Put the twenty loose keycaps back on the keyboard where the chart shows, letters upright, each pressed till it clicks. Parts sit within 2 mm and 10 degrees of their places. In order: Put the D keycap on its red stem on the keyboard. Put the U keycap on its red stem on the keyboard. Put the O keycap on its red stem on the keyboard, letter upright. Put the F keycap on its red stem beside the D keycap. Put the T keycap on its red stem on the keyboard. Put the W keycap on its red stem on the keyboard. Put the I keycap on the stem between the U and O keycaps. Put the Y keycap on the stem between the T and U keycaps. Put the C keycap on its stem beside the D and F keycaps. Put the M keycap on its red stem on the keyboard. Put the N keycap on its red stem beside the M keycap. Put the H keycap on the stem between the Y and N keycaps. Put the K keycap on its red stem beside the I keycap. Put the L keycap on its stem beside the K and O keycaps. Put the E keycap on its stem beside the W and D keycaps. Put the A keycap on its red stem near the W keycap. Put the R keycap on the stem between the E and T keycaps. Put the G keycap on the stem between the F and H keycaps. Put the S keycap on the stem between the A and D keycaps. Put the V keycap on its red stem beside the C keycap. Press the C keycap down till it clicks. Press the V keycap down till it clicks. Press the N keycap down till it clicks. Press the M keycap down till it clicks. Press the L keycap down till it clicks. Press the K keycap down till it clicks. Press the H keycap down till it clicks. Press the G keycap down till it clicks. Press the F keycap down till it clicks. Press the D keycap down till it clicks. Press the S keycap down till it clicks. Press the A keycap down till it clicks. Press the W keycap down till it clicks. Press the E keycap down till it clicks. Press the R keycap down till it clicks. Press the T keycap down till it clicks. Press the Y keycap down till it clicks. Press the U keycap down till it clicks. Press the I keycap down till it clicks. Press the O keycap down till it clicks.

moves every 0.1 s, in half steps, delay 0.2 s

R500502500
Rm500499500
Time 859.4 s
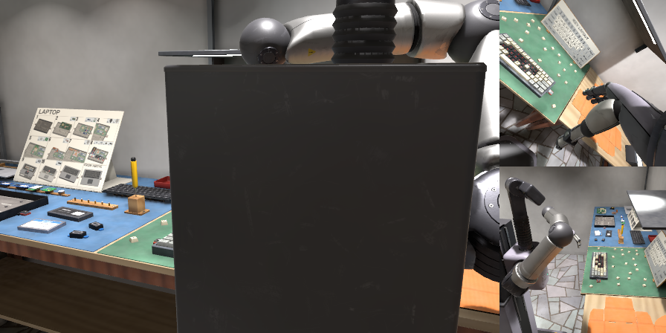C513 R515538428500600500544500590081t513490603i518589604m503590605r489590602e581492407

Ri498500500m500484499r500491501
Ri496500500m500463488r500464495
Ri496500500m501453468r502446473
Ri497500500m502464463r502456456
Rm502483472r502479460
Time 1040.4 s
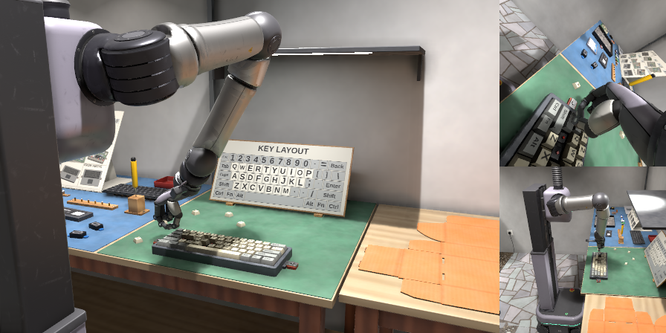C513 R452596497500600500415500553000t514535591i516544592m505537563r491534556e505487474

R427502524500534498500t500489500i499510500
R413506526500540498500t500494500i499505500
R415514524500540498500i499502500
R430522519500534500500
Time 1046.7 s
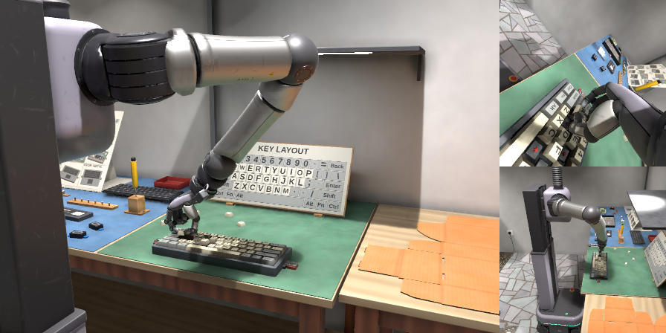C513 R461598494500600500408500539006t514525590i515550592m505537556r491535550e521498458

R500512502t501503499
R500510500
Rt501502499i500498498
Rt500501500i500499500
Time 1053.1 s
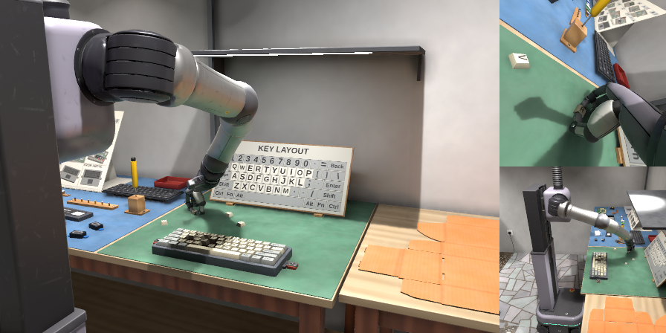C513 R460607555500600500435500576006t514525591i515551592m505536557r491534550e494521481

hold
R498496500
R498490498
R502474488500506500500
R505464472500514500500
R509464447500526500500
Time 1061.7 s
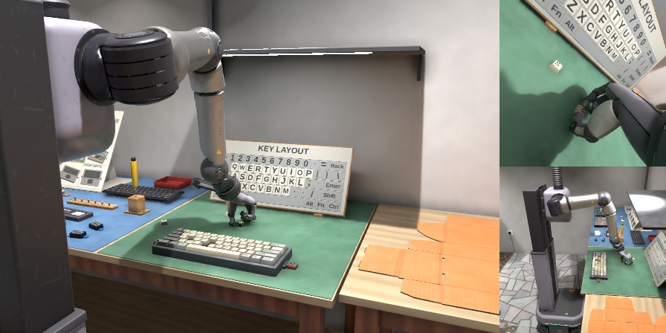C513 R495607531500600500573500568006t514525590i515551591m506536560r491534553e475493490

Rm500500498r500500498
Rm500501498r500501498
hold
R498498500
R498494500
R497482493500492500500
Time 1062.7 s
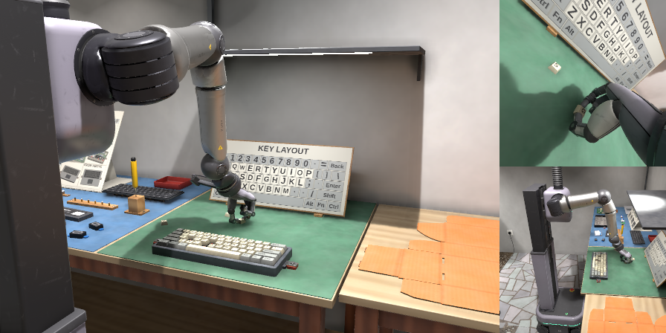C513 R494602528500600500566500575006t514525590i515551592m506537556r491535550e479488489

R464470413502388502500t501503499i501496498
R459478404502376502500
R458488400500370502500e628494404
R461496404500378502500e616506402
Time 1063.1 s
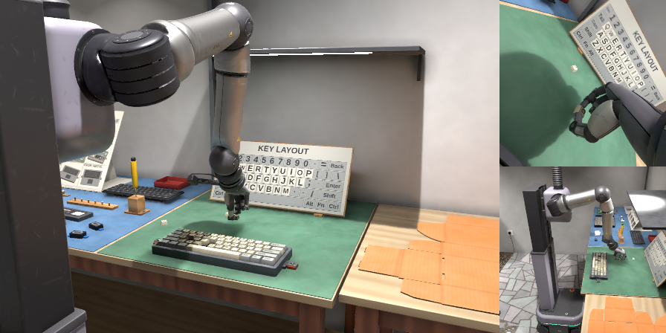C513 R490597517501600500522500598006t515525590i515551591m506537556r491535550e491482482

R469500418500394502500e599516407
R473502429500410502500e584524411
R478504438500420500500e584536398
R484504449500434498500e565534414
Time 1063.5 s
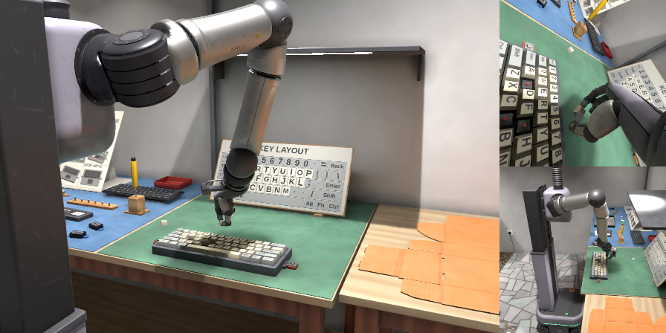C513 R483596501499600500451499587006t515525590i515550591m506537556r491535550e513483464

R490504460500446498500e527510462
R491504466500456498500e488486514
R487504467498458498500
R485504467498458500500
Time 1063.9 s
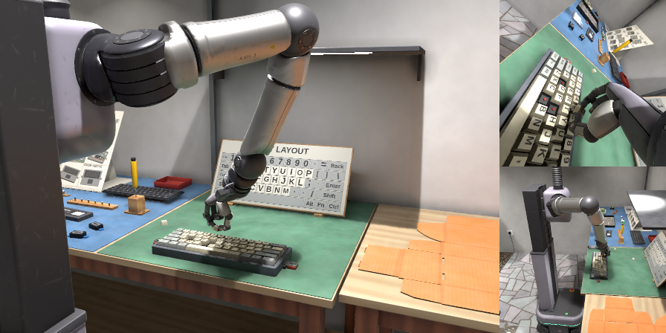C513 R481596494500600501425499566006t515525590i515550591m506537556r491535550e520486455

R488506465498456500500
R488510464498458500500
R490512474498468500500
R494512485
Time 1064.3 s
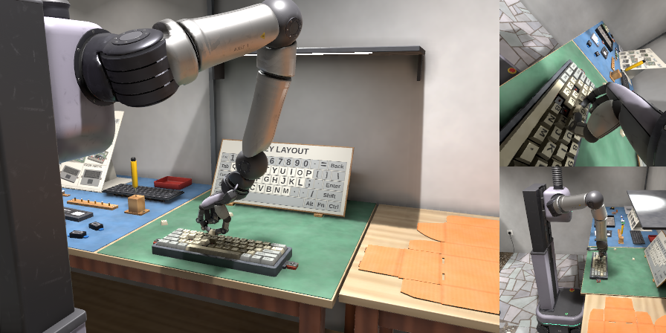C513 R479596489500600500412500548006t515525590i515550591m506537556r491535550e514482463

R497510495
hold
hold
Rt499504498i500497499
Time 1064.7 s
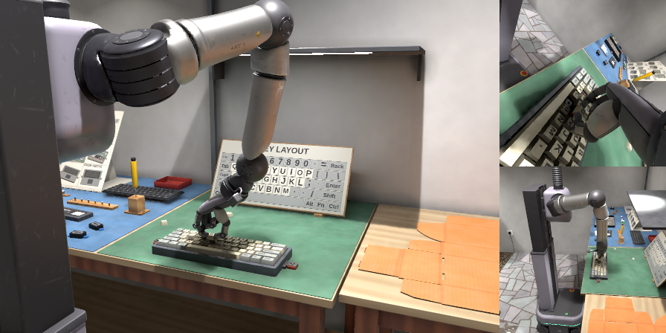C513 R479598486500600500408500538006t515525590i515550591m506537556r491535550e511482467

hold
hold
R498504500
R498508500
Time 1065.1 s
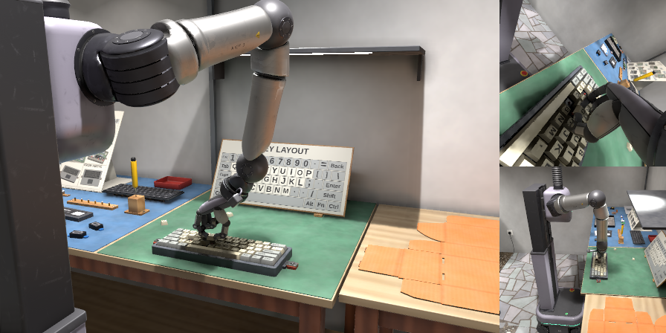C513 R479598486500600500408500538006t514525590i515551592m506537556r491535550e510483467

R498510502
R498510502
R498508500
R498506500t500503499i500497499
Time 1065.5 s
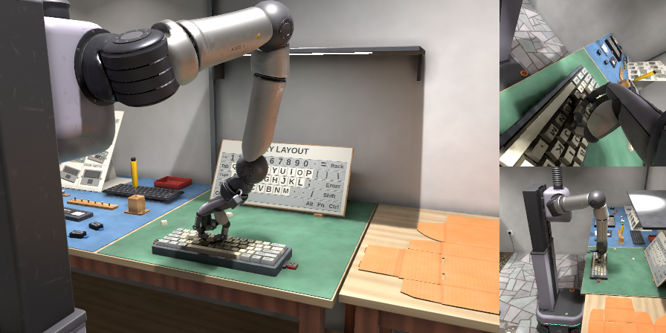C513 R479599486500600500408500538006t514525590i515551592m506537556r491535550e511484468

Rt500501500i500499500
Rt500499500i500501500
Rt500497500i500502500
Rt500497500i500504500
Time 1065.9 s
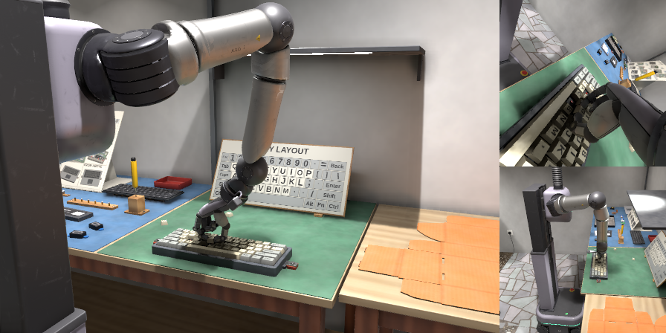C513 R479600486500600500408500538006t514525590i515551592m506537556r491535550e511484468

hold
Rt500500499
Rt500501500i499501500
hold
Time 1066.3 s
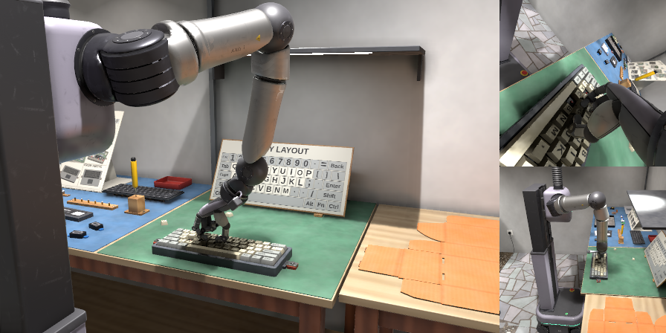C513 R479600486500600500408500538011t514522590i515554592m506537556r491535550e511484468

hold
hold
R498496500
R498490500e506488489
Ri500502500m500500502r500500501e516492478
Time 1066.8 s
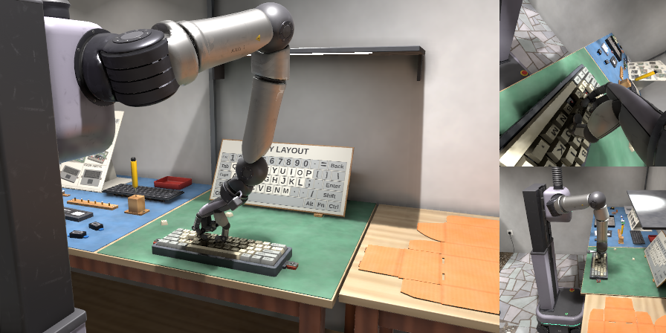C513 R479600486500600500408500538010t514523590i515554592m506537556r491535550e511484468

Ri500501500m500499504r500499503e525502470
Rm500500505r500499504e528508468
R499500504502504500500t500498500i500502500m500500504r500499504e528508466
R501494518502514500500m500500503e526506466
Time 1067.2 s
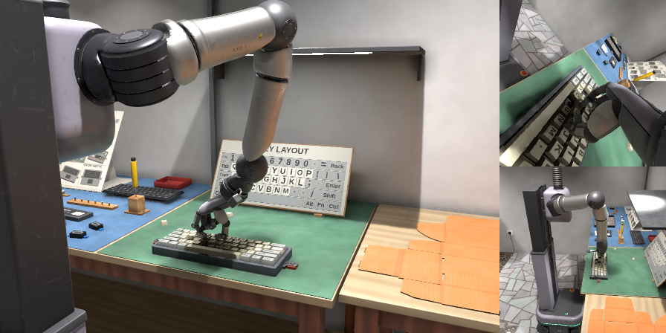C513 R479598486500600500408500538010t514523590i514556592m506537557r491535551e513484465

R502490539500532500500
R505490570500554500500
R503494592500574500500
R505498604500586500500e563610403
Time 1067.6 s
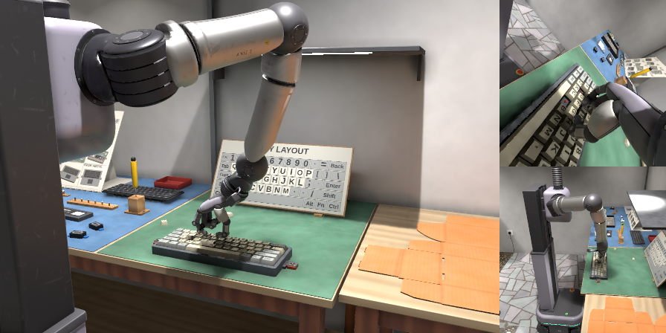C513 R479597489500600500411500545013t514522590i514557592m506536562r491534555e517485460

R512498608500592500500
R523500617500600498500e524628443
R529504631503610496500e495614493
R525512642503616496500
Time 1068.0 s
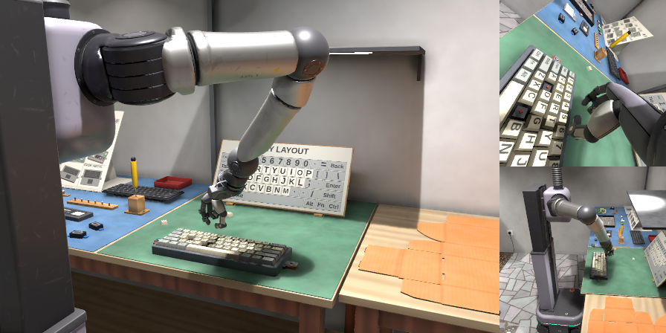C513 R478597505499600499438500578013t514521590i514557592m506536562r491534555e526500448

R520518649504620499500
R514516644504618499500
R512510634504610499500
R506506612504594499500
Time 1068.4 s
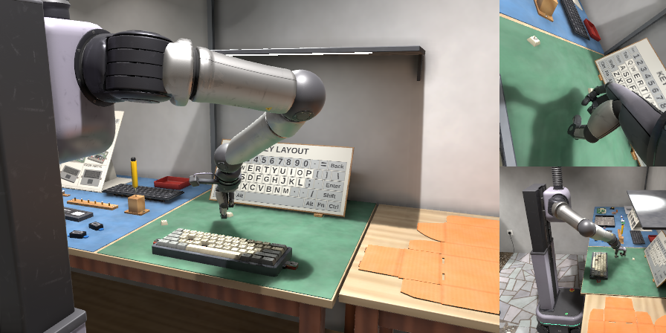C513 R484598530500600499505501600013t514521590i514558592m506536562r491534555e520519456

R504504588502572498500
R501506557502548498500
R499508530502526498500
R498508512
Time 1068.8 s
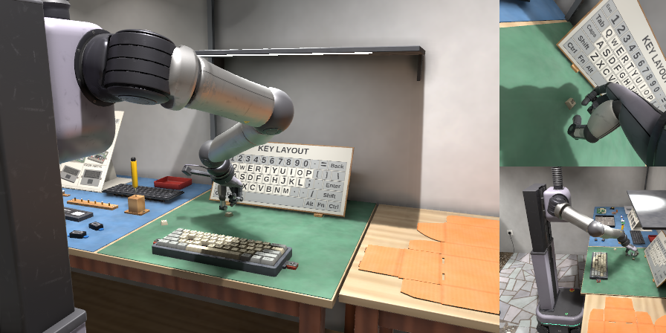C513 R486599548500600499553501585013t514521590i514558592m506536562r491534555e507525469

hold
R496504501500500500500
R496502499
hold
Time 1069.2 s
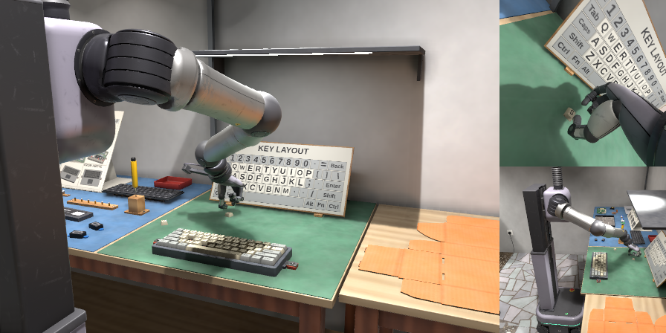C513 R486600550500600500560500580013t514521590i514558592m506536562r491534555e505526471

hold
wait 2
R500510500
R500520500
R498530500e490518498
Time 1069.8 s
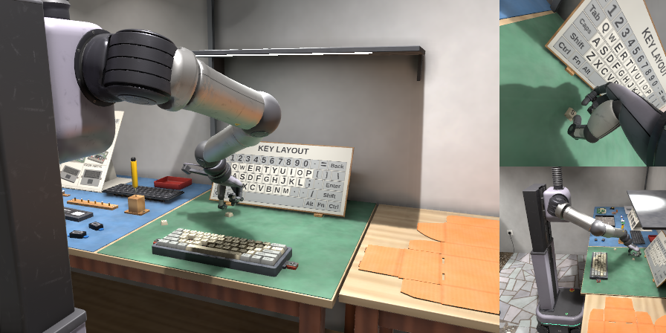C513 R486601551500600500560500580013t514521590i514558592m506536562r491534555e505526471

R498532500
R498528500
R498522500t500504500i500495500
Rt500505500
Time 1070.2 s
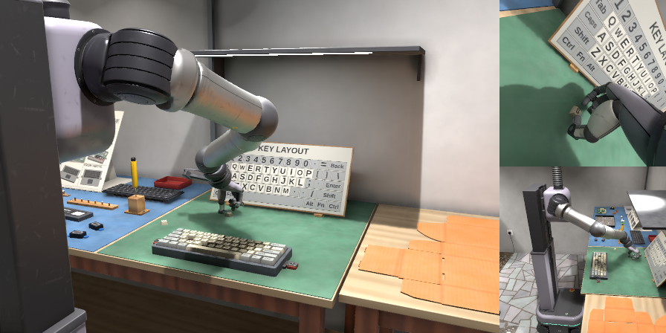C513 R486605551500600500560500580013t514521590i514558592m506536562r491534555e504529471

Ri501495500
Ri501495500
Ri501495500
Rt500498500i500499499
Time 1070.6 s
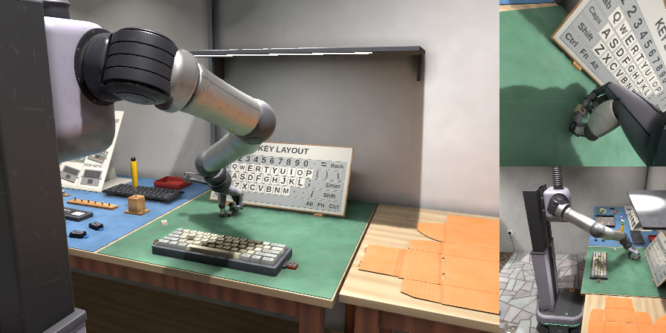C513 R486607551500600500560500580006t514526590i515553592m506536562r491534555e503529471

Rt501501499i500497498m500500499r500500499
Ri500498498m500500497r500500498
Rt501504499i501497499
Rm500500497r500500498
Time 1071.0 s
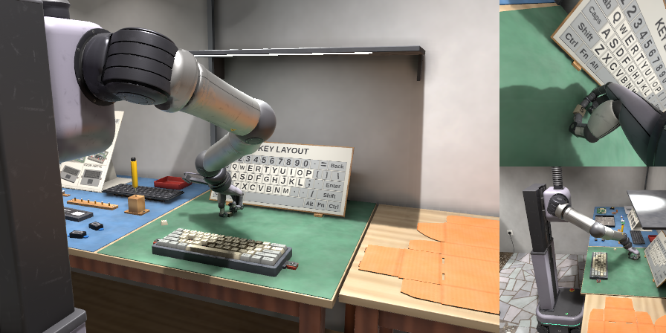C513 R486607551500600500560500580006t514525590i515551591m506536561r491534554e503529471

Ri500497499m500500497r500500498
Rr500500498
Rm500500498r500501498
hold
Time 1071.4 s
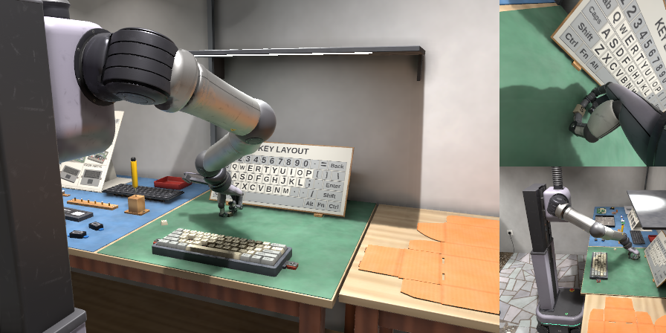C513 R486607551500600500560500580006t515525591i515551592m506537558r491534552e503529471

hold
R498496500
R498488498
R494474485
R487464467500496500500
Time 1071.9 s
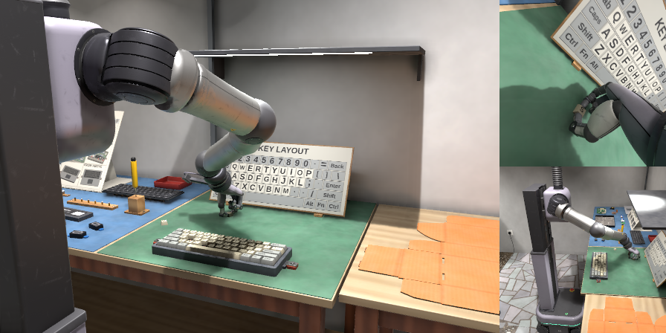C513 R486607551500600500560500580006t515525591i515551592m506537556r491535550e503529471

R478464439500492500500
R472472414500490500500e553484452
R464476391500488500500e554488442
R458480377500486500500e553490436
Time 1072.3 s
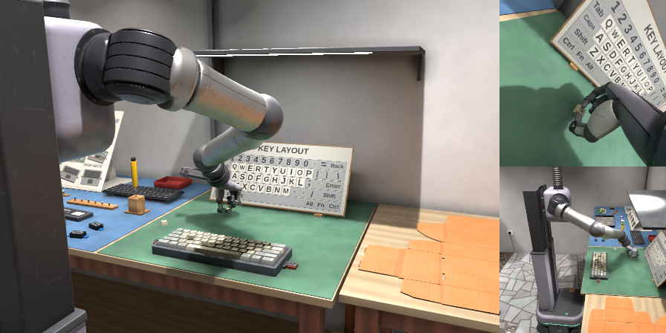C513 R484602546500600500558500581006t515525591i515551592m506537556r491535550e507526469

R455480369500484500500e550490433
R453482366498482500500e543494434
R454490365498484500500
R451496368498484500500e528476464
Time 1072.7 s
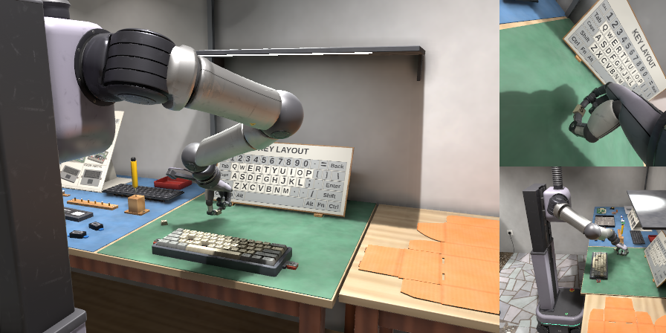C513 R478598527500600501552499586006t515525591i515551592m506537556r491535550e516524458

R451500382500484502500e506430523
R454502397500486502500e472370597
R468506414498490502500
R485510431496494497500e376340660
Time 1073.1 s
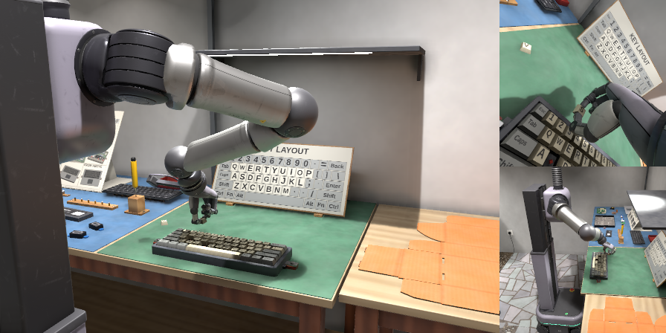C513 R470596506500600501543499590006t515525591i515551592m506537556r491535550e521521452

R500512451e354368644
R510510475e365390617
R513508492e413442560
Rt500504498i501496499r500500499
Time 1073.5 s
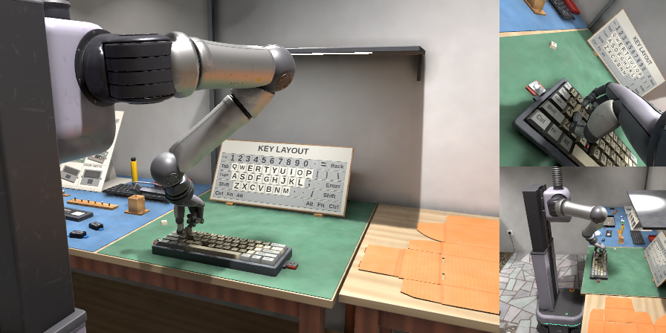C513 R464597492498600501538500593006t515525591i515551592m506537556r491535550e502496478

hold
hold
hold
hold
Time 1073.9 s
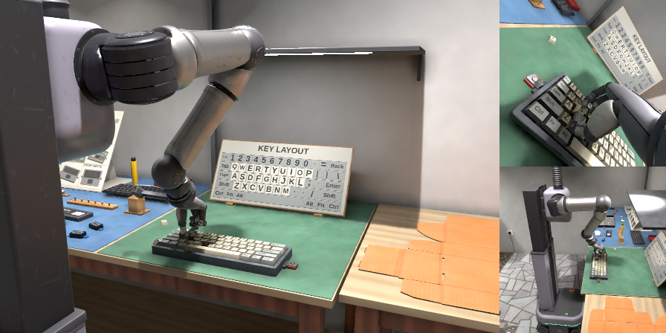C513 R466598492500600500539500592006t515525591i515551592m506537556r491535550e498493481

hold
R500506500500502498500
R500510500500504500500
R498512498500504500500
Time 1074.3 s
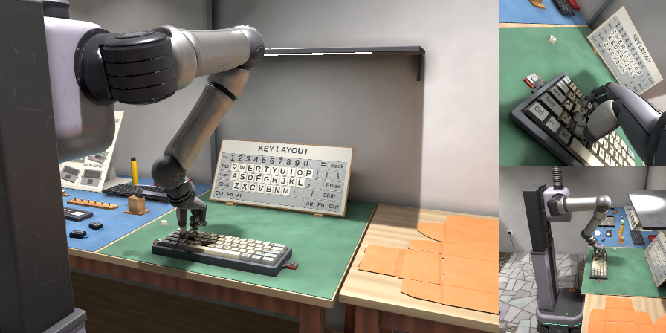C513 R466598492500600500539500592006t514525591i515551592m506537556r491535549e497493481

R498510500
hold
R498504500t500503499i500497499
R498504500t500501500i500499500
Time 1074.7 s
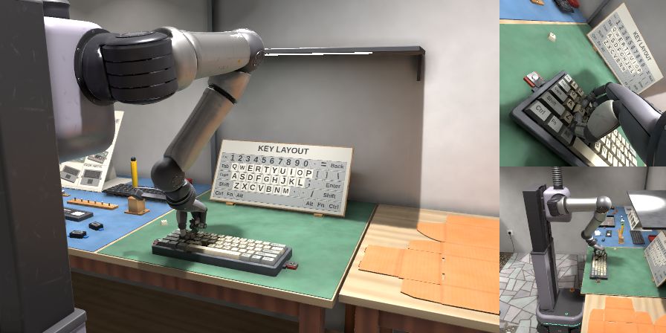C513 R466599492500600500540500592006t514525591i515551592m506537556r491535549e497495482

Rt500499500i500501500
Rt500498500i500502500
Rt500496500i500504500
hold
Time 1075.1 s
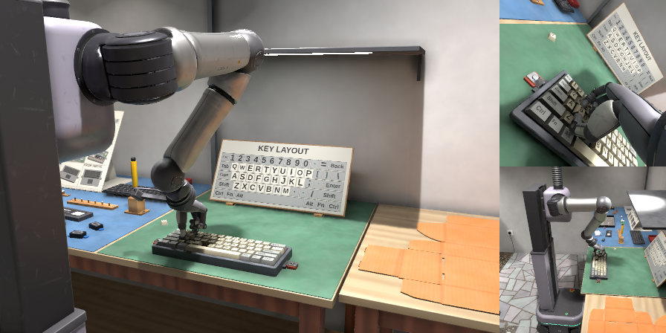C513 R466600492500600500540500592007t514524591i515551592m506537556r491535549e497495482

Rt500499500
Rt500501500i500503501
hold
Ri499502501
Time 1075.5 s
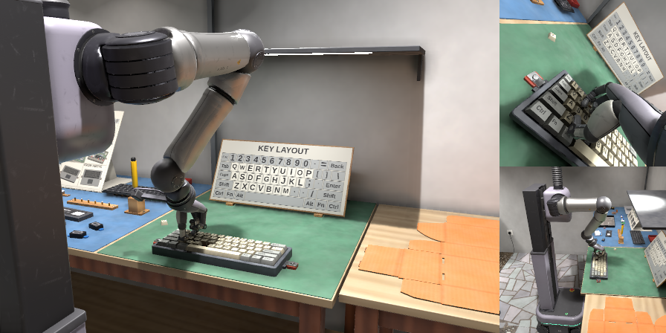C513 R466600492500600500540500592010t514522591i515554592m506537556r491535549e497495482

hold
hold
Ri500502501
R500500500
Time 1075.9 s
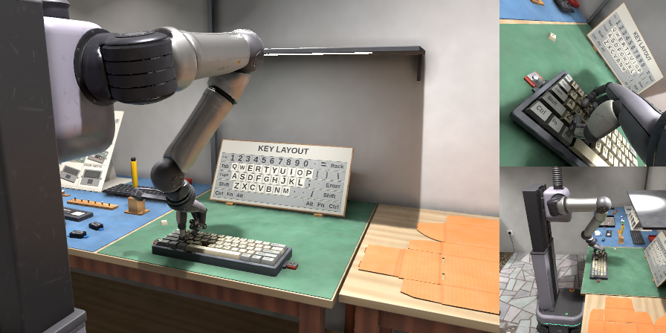C513 R466599492500600500540500592010t514523591i515554592m506537556r491535549e497495482

R500494500
R495488507500496500500t500498500i500504501
R487484520500490500500i499504500m500500501r500500501
R475486540500480500500t500499500i499502499m500500503r500499503
R461490564500470500500i499500499m500500505r500499504
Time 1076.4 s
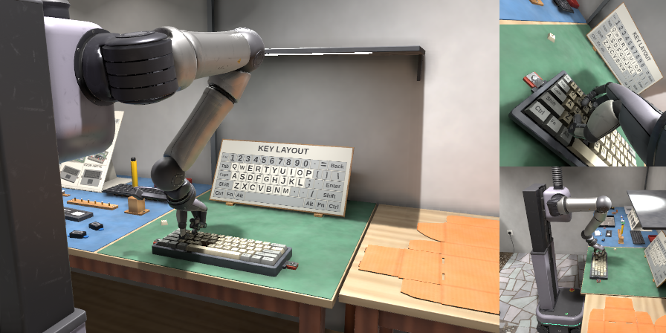C513 R466598492500600500539500592012t514522591i515557593m506537556r491535549e497493481

R449494587500458500500i500499499r500499504
R438496603500450500500m500500503r500500503e448468520
R432498614500446500500
R430500618500444500500i500499500
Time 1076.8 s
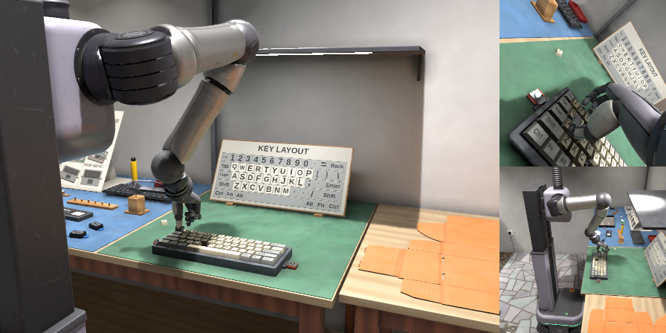C513 R460596503500600500522500597013t514522591i514558592m506536561r491533554e492488484

R432504614500444500500e463504516
R438510607500448500500e475522514
R446516590502456500500e482532513
R458520570502466500500r500500501e486538512
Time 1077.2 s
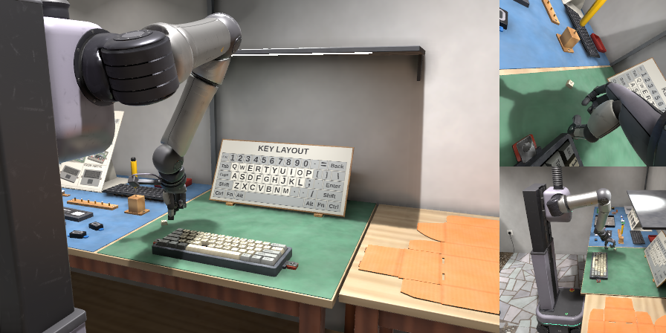C513 R450596520500600500494500600013t514522591i514557592m506536562r491534555e485487486

R472520546502476500500e495532507
R484518524e504526503
R494512509e508516499
hold
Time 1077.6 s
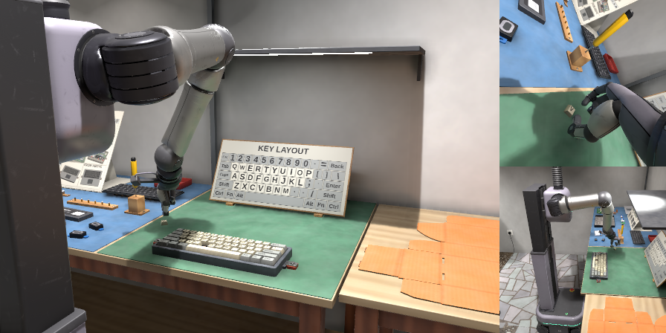C513 R442599533501600500473500596012t514522591i514557592m506536562r491534555e482493489

hold
hold
hold
hold
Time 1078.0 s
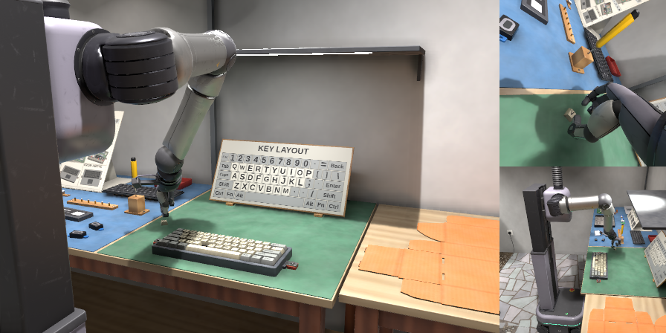C513 R442600535500600500470500596012t514522591i514557592m506536562r491534556e483495489

R498496498500486500500e519502493
R498490498500470500500
R498490498498442500500
R498492498498420500500
R498496500500398502500
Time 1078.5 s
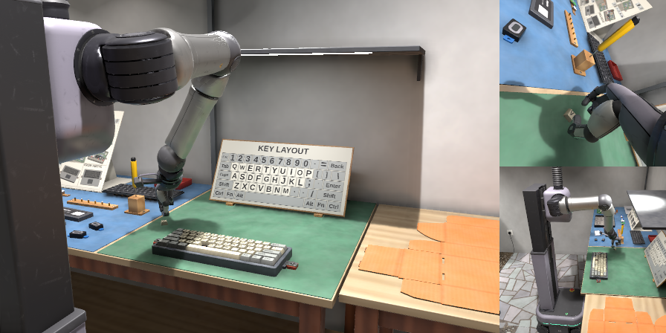C513 R442599534501600500461500592012t514522591i514557592m506536562r491534556e485495488

R498498498500384502500e493504503
R498500498500378502500e452500520
R498498498500376502500e418500531
R496498499500382502500e399512534
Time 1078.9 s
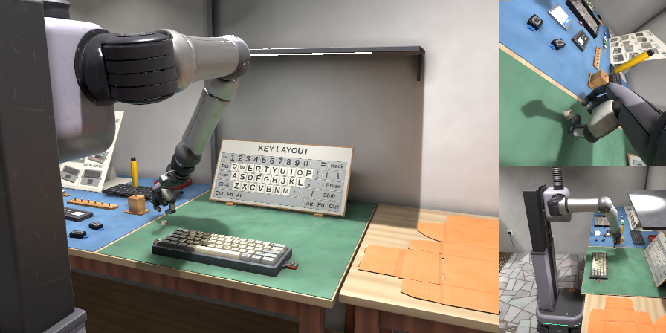C513 R442599534501600499417501556012t514522591i514557592m506536562r491534556e490498486

R496498499500392502500e400522526
R494502499500412502500
R496508497500436500500
R496512497500462500500
